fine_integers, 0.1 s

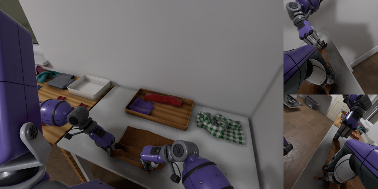R 374 -176 838, 0 14 -99, 0 99 14, 0, tips 15 36 125, 24 47 125, 8 48 126, -10 44 55. L 360 11 838, 0 -14 -99, 0 99 -14, 0, tips 8 -44 124, 17 -50 125, 7 -45 63, -10 -43 56. Base. Camera 88 -302 1468, 71 34 -61, 41 -91 -3
37367,-17613,83787,-33,31319,2200,0,1498,3575,12544,2439,4685,12452,801,4804,12596,-984,4363,5536,36008,1058,83760,-50,31332,-2233,0,823,-4432,12406,1719,-4995,12523,657,-4484,6279,-991,-4271,5617,0,0,0

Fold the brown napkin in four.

37509,-17610,83987,-33,31362,2195,0,1672,5816,11717,2100,3906,12098,531,3855,12054,-982,4297,5566,36198,1166,83960,-52,31375,-2229,0,1648,-5884,11897,2023,-3452,11843,660,-4440,6343,-989,-4276,5613,14,1,0
